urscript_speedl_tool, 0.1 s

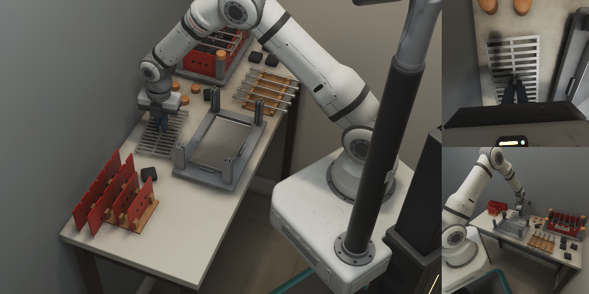R -164 1238 1225, 0 100 0, 97 0 -23, 6. Base. Camera 1271, 0 73 68, 100 0 0

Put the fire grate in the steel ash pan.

speedl(in_tool([0.000, -0.001, -0.055, 0.00, 0.00, 0.00]), a=5)
rq_move(255)
set_base([0.000, 0.000, 0.00])
